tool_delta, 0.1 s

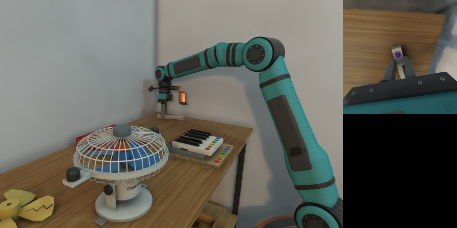R -33 348 1263, 0 100 0, 22 0 98, 22. Camera 373, 1 27 96, 100 -2 0

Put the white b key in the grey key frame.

R498497495500500497478
